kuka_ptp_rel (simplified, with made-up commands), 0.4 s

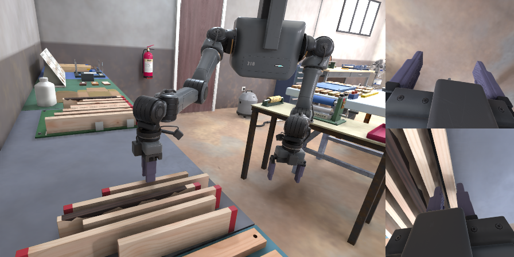R joints 47 12 9 48 10 -96 33, 648 -429 98, 0 0 -100, -85 -53 0, 26. L joints 11 -6 -23 91 -3 -104 27, 460 53 26, 0 0 -100, 0 -100 0, 94. Torso joints 541. Base. Camera 1244 -280 489, -93 -4 -35, -7 99 7

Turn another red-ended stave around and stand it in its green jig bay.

R: PTP_REL {A1 0.08, A2 -0.17, A3 0.30, A4 -2.00, A5 -0.13, A6 1.99, A7 0.02}
